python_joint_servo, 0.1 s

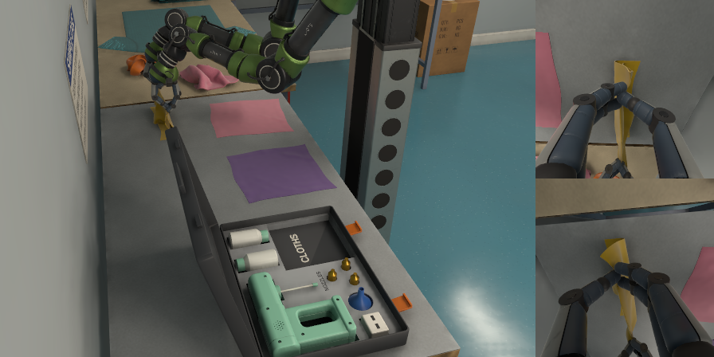R joints 19 6 104 16 -71 157, 551 -351 104, 4 0 -100, -100 -7 -4, 0, tips 0 -14 143, 12 -5 144, -12 -4 144. L joints -46 27 75 -32 -74 -129, 543 -166 104, 4 0 -100, 100 7 4, 0, tips 0 -2 142, 12 -5 148, -12 -10 143. Torso joints 668. Base. Camera 563 1454 884, -18 -81 -56, -98 22 0
right.servo_j([0.331, 0.111, 1.820, 0.278, -1.246, 2.744])
right.gripper.move(0.000)
right.move_thumb(0.000, -0.014, 0.143)
right.move_index(0.012, -0.005, 0.144)
right.move_middle(-0.012, -0.004, 0.144)
left.servo_j([-0.797, 0.471, 1.307, -0.559, -1.291, -2.258])
left.gripper.move(0.000)
left.move_thumb(0.000, -0.002, 0.142)
left.move_index(0.012, -0.005, 0.148)
left.move_middle(-0.012, -0.010, 0.143)
torso.move(0.668)
base.move(0.000, 0.000, 0.000)

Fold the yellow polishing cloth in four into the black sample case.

right.servo_j([0.359, 0.029, 1.851, 0.317, -1.174, 2.696])
right.move_thumb(0.000, 0.001, 0.137)
right.move_index(0.012, -0.016, 0.138)
right.move_middle(-0.012, -0.015, 0.138)
left.servo_j([-0.835, 0.412, 1.336, -0.610, -1.265, -2.199])
left.move_thumb(0.000, -0.016, 0.133)
left.move_index(0.012, 0.015, 0.138)
left.move_middle(-0.012, -0.006, 0.142)
